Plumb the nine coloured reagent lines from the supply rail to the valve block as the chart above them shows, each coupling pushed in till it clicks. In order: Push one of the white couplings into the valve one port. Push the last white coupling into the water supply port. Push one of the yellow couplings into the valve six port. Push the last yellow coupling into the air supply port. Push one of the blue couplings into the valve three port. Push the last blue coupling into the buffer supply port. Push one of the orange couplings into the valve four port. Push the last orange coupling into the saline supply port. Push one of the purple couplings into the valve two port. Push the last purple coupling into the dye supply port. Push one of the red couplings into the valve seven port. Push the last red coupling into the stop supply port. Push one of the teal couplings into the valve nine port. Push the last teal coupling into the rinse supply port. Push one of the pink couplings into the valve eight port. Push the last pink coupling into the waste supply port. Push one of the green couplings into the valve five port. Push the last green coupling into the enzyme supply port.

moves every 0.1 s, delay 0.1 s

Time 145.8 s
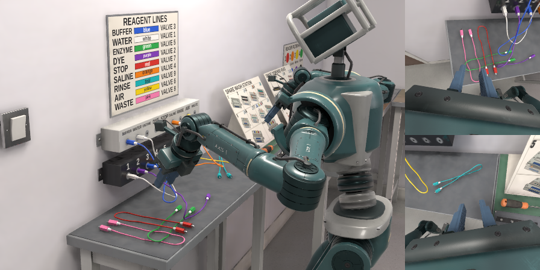C516 R563623748443582507511500599030e668590734 L476623572461582543573500568030e551595497

L511509531500509499500
L514511539499512499500
L516512545499514499500
L517512547500515499500
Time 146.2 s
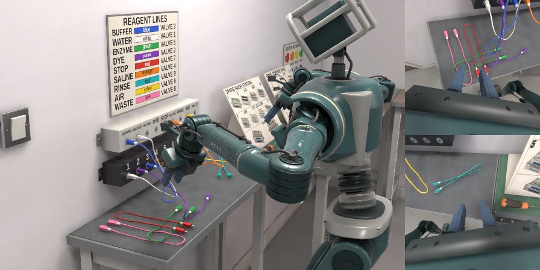C516 R563623748443582507511500599030e668590734 L481627585468582547582499557030e543591498

L518512548500515499500
L518513547500515499500
L517513547499515500500
L517512547499514501500e458484533
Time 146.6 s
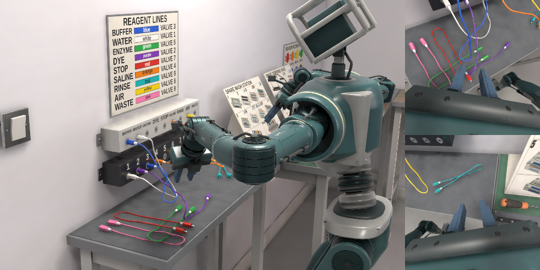C516 R563623748443582507511500599030e668590734 L489633606481583552593498537030e525584506

L517512547500513501500e460483538
L516512547500513501500
L516513547500514501500
L517513546500514501500
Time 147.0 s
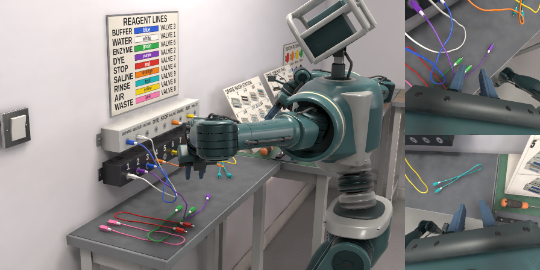C516 R563623748443582507511500599030e668590734 L496638628491583554599499516030e507578524

L516513545500513500500
L514515542500512500500
L512517536500511501500e484502543
L509518527500509501500e490504535
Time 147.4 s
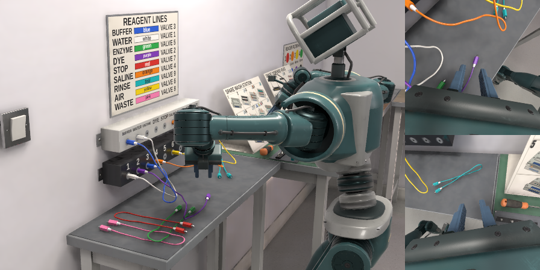C516 R563623748443582507511500599030e668590734 L504645648503584555600499496030e494578545

Re500501500 L505518518500506500500
L502515509
L501510503
L500506500
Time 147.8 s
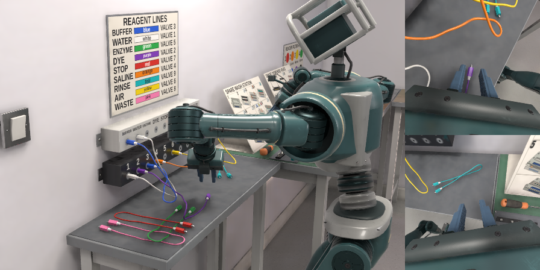C516 R563623748443582507511500599030e668590734 L507653657508584554599500486030e491581557

hold
hold
L500500500
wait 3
L501500500
hold
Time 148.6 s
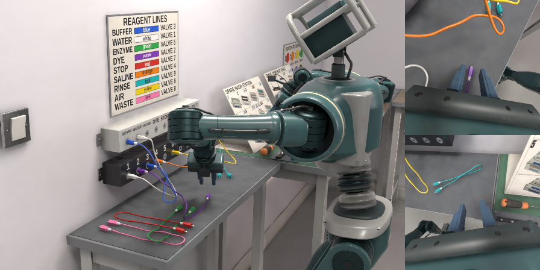C516 R563623748443582507511500599030e668590734 L507654657508584554599500486030e491581557

hold
hold
L500505500500501500500
L500511500
L500517500500501500500
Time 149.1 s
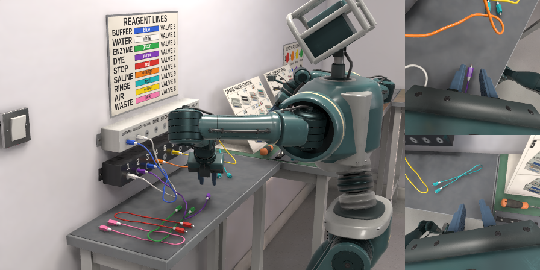C516 R563623748443582507511500599030e668590734 L507655657508584554599500486030e491582557

L499520499
L499520499
L500517500500501501500
L500512500
